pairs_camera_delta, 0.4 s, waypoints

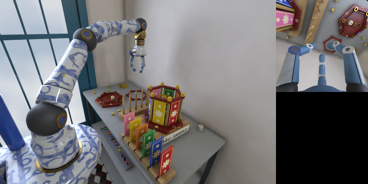R 5 -143 847, -3 89 45, -46 -41 79, 36, tips 0 -26 146, 22 13 146, -23 13 146. Base. Camera 542, 2 -89 -46

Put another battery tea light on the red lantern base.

position x=-1 y=+0 z=+0 grip=-1 thumb thumb_x=+0 thumb_y=+1 thumb_z=+0 index index_x=-1 index_y=+0 index_z=+0 middle middle_x=+0 middle_y=-1 middle_z=+0 | base forward=+36 left=-52 turn_left=-7.0
